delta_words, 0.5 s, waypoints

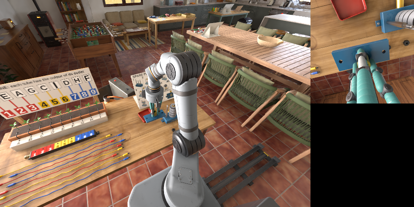R -3 610 531, 0 100 1, 56 -1 83, 27. Camera 807, 0 70 71, 100 0 0

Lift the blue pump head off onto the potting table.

R left 30 down 110 near 20 tipaway 0 close 14
